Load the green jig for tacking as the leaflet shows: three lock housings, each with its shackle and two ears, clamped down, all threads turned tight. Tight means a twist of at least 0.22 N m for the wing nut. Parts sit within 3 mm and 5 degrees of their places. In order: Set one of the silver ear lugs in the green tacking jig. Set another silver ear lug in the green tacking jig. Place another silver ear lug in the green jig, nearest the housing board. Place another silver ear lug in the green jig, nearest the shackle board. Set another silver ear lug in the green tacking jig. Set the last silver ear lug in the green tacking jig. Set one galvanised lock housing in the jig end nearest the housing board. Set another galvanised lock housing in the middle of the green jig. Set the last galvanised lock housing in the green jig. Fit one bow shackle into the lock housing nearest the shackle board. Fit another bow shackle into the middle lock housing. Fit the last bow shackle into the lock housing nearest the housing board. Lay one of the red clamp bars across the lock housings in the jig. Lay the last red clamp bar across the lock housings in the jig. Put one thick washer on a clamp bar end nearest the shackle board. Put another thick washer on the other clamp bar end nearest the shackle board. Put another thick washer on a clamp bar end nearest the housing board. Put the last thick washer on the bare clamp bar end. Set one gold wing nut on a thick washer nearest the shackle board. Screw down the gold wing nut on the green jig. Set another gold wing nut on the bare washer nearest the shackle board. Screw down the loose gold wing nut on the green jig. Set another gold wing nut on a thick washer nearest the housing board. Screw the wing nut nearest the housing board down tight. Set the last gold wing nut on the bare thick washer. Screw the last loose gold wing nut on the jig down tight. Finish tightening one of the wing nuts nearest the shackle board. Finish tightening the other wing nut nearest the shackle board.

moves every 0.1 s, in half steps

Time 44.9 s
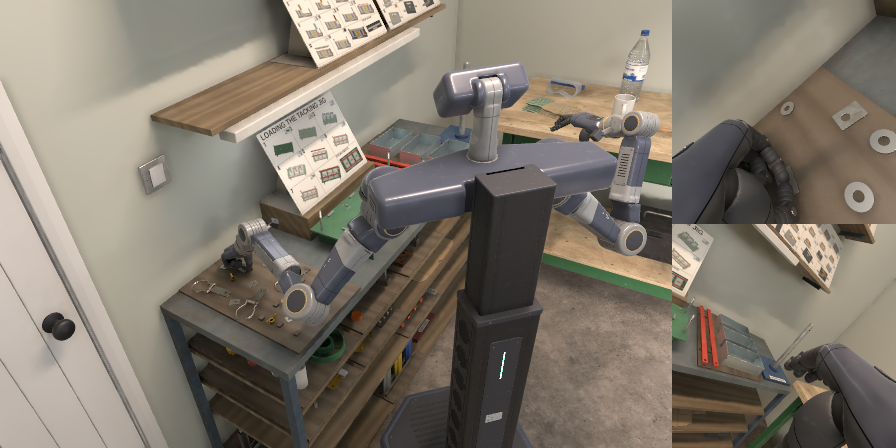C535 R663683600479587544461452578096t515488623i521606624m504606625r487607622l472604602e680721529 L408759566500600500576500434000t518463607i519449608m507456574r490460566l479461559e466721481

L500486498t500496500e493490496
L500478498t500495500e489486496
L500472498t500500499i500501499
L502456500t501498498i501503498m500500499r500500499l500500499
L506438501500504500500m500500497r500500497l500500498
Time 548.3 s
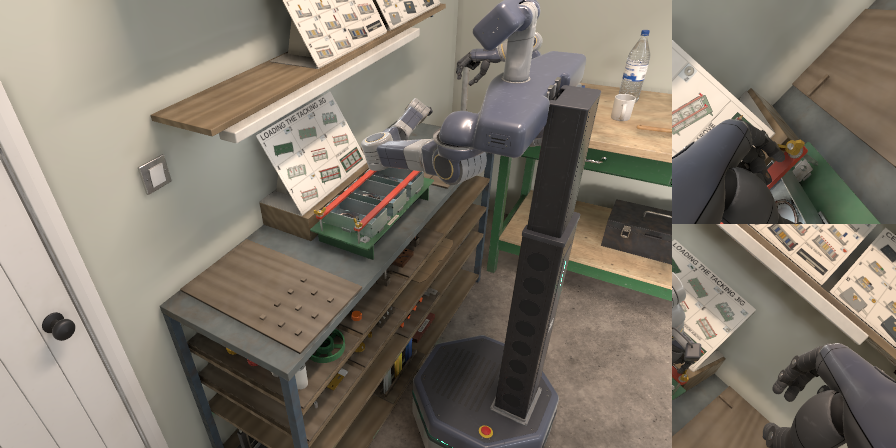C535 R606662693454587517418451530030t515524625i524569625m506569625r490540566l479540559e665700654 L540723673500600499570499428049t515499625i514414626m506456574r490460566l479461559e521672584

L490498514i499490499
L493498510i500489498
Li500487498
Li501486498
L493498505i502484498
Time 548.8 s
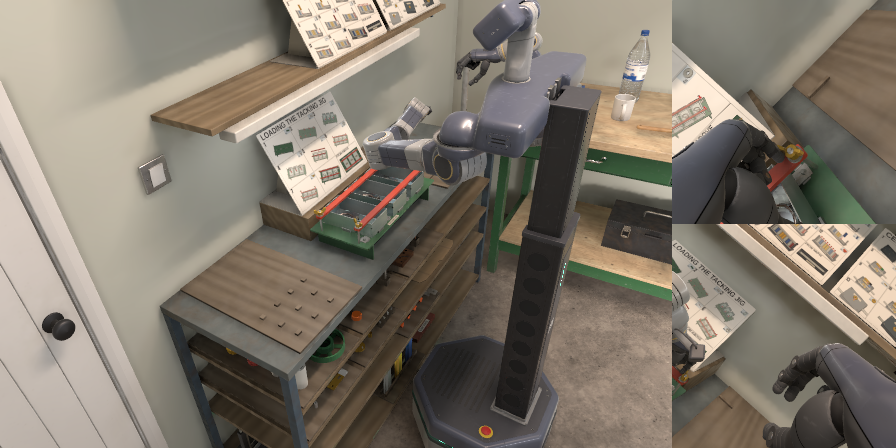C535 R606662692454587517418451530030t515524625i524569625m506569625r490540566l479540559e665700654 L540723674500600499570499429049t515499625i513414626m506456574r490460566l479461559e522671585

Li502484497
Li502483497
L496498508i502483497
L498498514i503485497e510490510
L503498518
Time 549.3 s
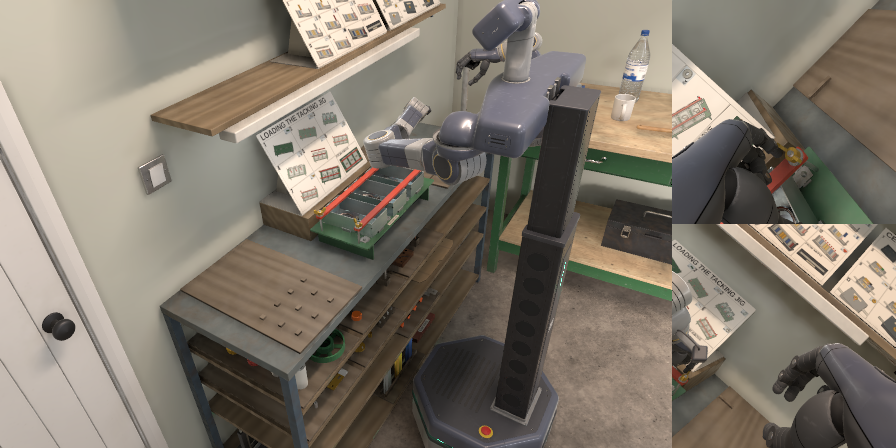C535 R606662693454587517418452530030t515524625i524569625m506569625r490540566l479540559e665700654 L539723675500600499571499429052t515499625i514407625m506456574r490460566l479461559e523671585

L506498518
L508496519i504488498
L511496519
L515496518i505489499
L517496517i507490499
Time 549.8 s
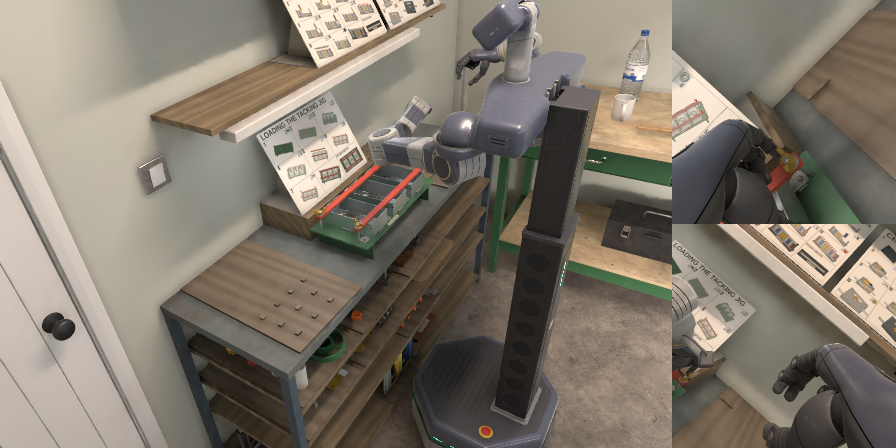C535 R606661692455587517418452530030t515524625i524569625m506569625r490540566l479540559e665700654 L540723677500600499572499431053t515499625i511406625m506456574r490460566l479461559e526670588

L519496516i508491499
Li509492499
Li510493499
Li510494499
Li511495500
Li512495500
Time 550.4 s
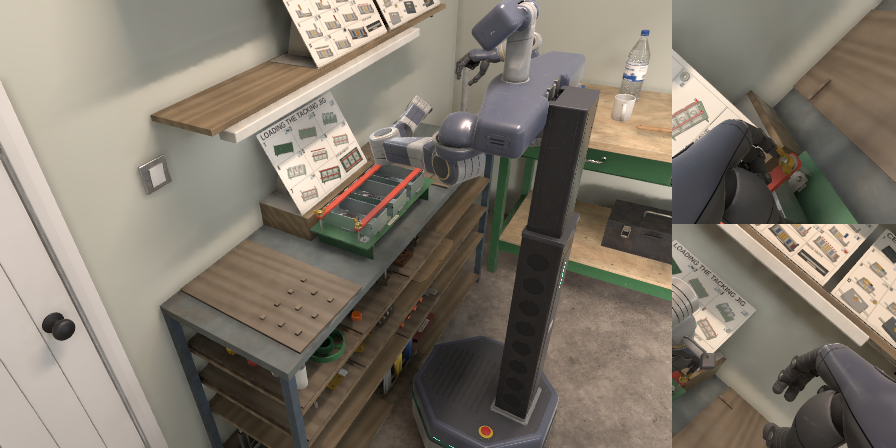C535 R605661692455587517418452530030t515524625i524569625m506569625r490540566l479540559e665700654 L541723678500600499573499432053t515499625i512406624m506456574r490460566l479461559e527670588

Li512495500
Li512496500
Li512496500
L518496514i512496500
L522496517i512497501
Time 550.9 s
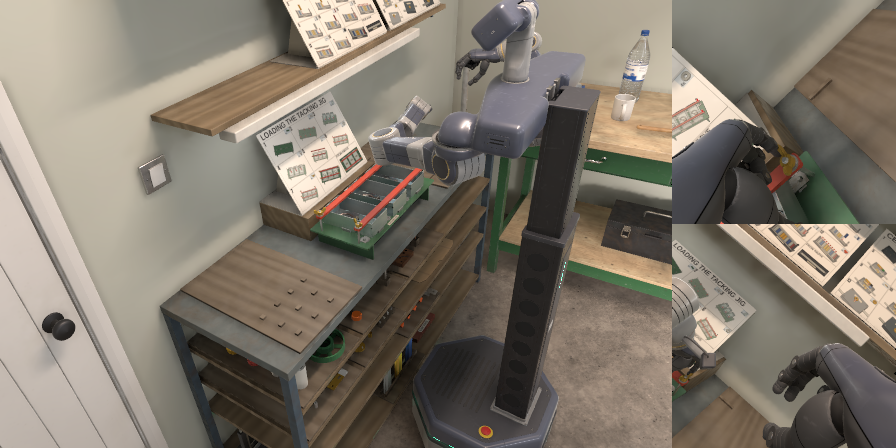C535 R605661692455588517418452530030t515524625i524569625m506569625r490540566l479540559e665700654 L540723678500600499573500432053t515499625i514407625m506456574r490460566l479461559e527670589

L524496520
L524496520
L524496517i510498500
hold
hold
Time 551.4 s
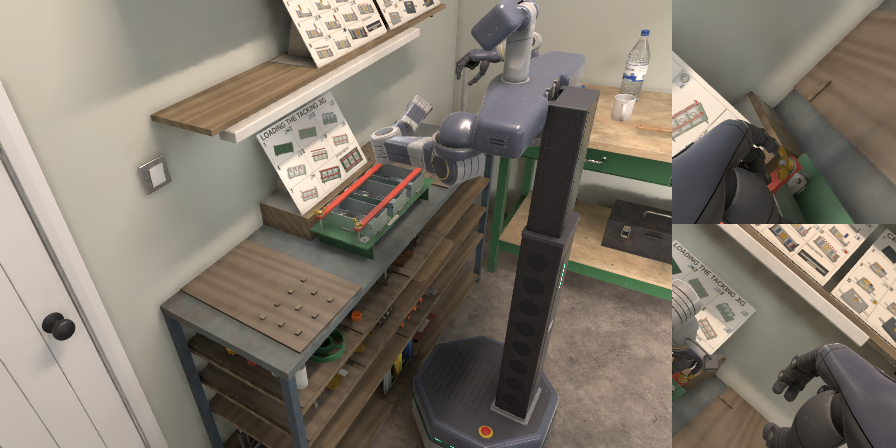C535 R605661692455588517418452530030t515524625i524569625m506569625r490540566l479540559e665700654 L541723679499600499574500432052t515499625i516407625m506456574r490460566l479461559e528670589

Li509498500
hold
Li509499500
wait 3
L513496508
L503496500
L499496498i508499501
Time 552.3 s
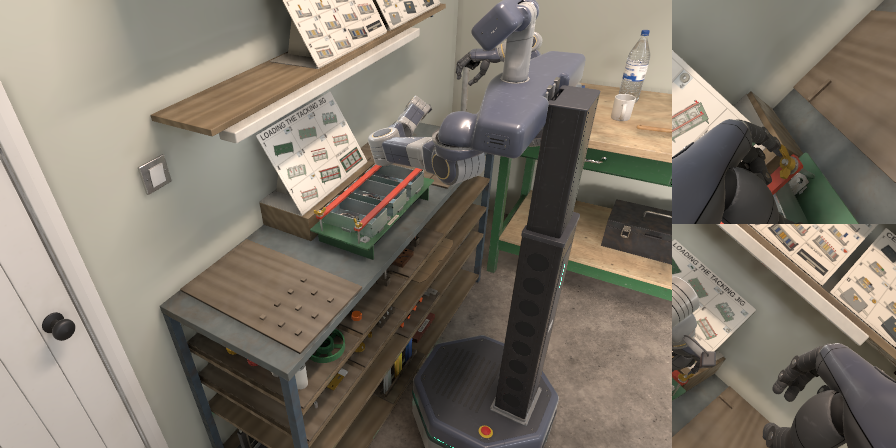C535 R606662692455587517418452530030t515524625i524569625m506569625r490540566l479540559e665700654 L540723678500600499572500431052t515499625i519408625m506456574r490460566l479461559e527670588

L499496496
L500496490i505499500
L499494488
L501482492i502501500
L501466494i499502500e491476501
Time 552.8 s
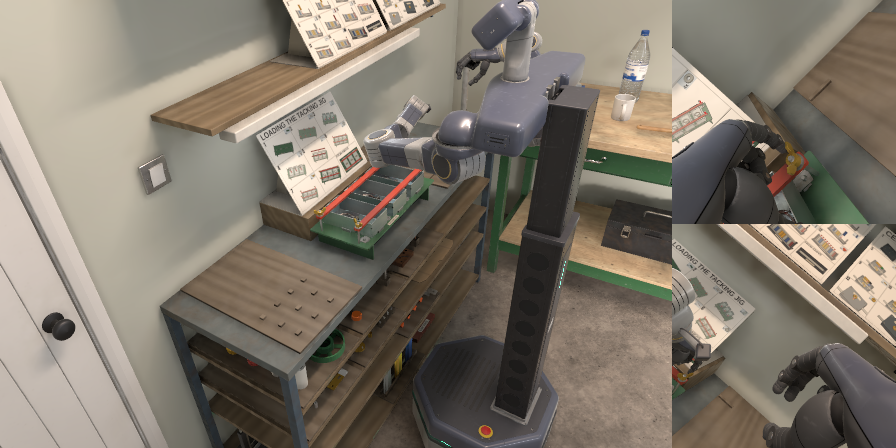C535 R606662693455587517418452531030t515524625i524569625m506569625r490540566l479540559e665700654 L539721676500600499571499429053t515499625i523406626m506456574r490460566l479461559e523670586

L498456487i498502500e486476498
L493458473i497501500e477482489
L487468448i495501500e462496471
L481478425i494500500e449502455
L477486409
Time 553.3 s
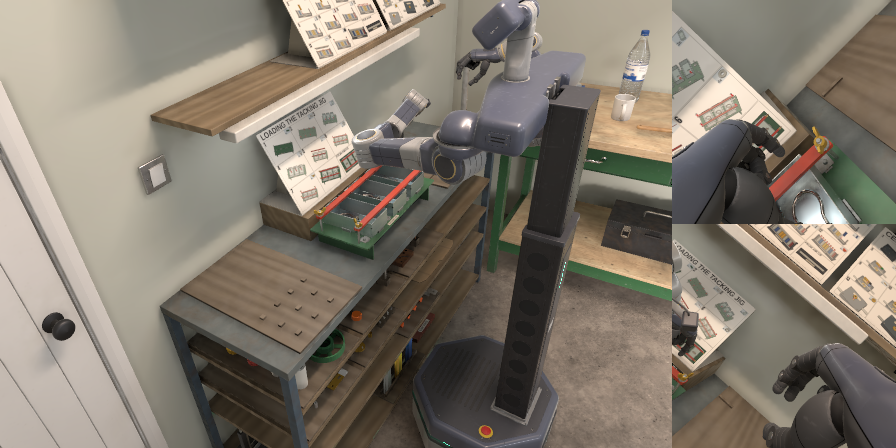C535 R606662693454587517418452530030t515524625i524569625m506569625r490540566l479540559e665700654 L537713666500600500570500429052t515499625i517408626m506456574r490460566l479461559e514667579

L475490400i498500500
L475494395499498498500
L475496395e452510426
L475498395498498501500e457508422
L473500396498498501500e461508417
